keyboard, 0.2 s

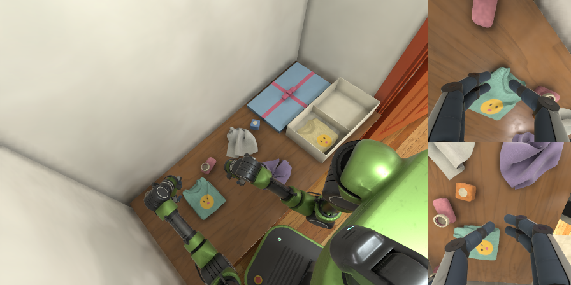R -66 1109 360, 0 100 0, 79 0 -61, 16, tips 0 -17 145, 12 16 146, -12 16 146. L -339 1150 321, 1 100 6, 21 -6 97, 30, tips 0 24 146, 12 -23 147, -12 -23 147. Base. Camera 1257, -13 89 43, 99 15 0

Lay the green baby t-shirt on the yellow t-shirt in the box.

L> d2 f1 s13 i1 e7
